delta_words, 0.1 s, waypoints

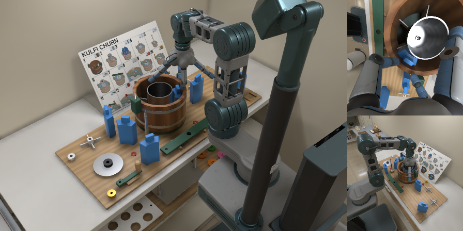R 35 848 1133, 0 100 1, -11 -1 99, 47, tips 0 -33 157, 124 0 139, 0 33 157, -124 0 138. Base. Camera 1039, 0 68 74, 100 0 0

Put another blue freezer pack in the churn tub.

R right 49 up 1 away 18 cw 16 open 1t500501500i500500500m500500500r500500500 B501500500
